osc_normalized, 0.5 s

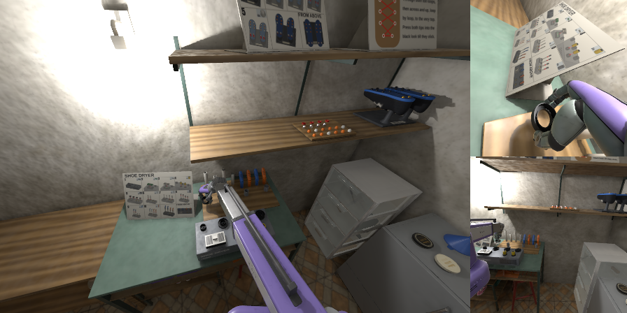R 674 382 99, 1 0 -100, 51 86 1, 53, tips 15 11 123, 24 79 123, 7 80 123, -8 31 75, -17 31 67. Base. Camera 43 175 922, 80 2 -60, 3 -100 0

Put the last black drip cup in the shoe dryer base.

[-0.706, -0.072, 0.229, -0.001, -0.002, 0.449, -0.07, 0.000, 0.000, 0.000, 0.000, 0.000, 0.000, 0.000, 0.000, 0.000, 0.002, 0.000, 0.008, -0.003, 0.002, 0.006, 0.000, 0.000, 0.000]
